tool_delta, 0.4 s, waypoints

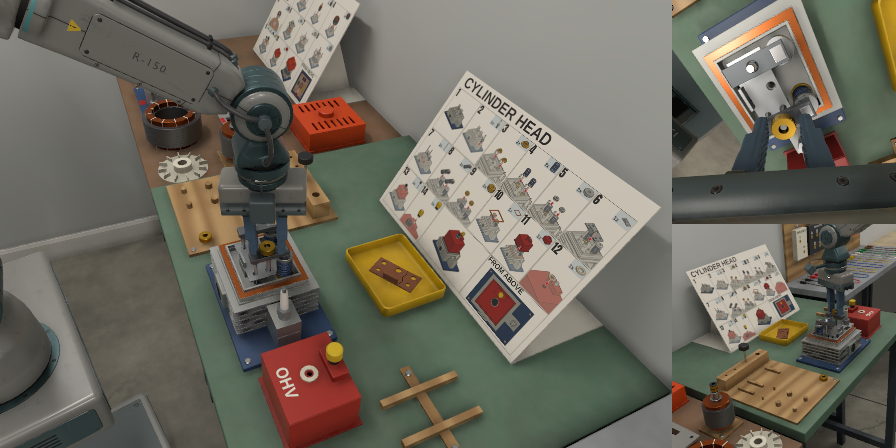R -73 512 534, 1 100 0, 100 -1 5, 29. Base. Camera 1454, 3 66 75, 100 -5 0

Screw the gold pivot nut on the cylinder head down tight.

R500500500500500436500 B500500500
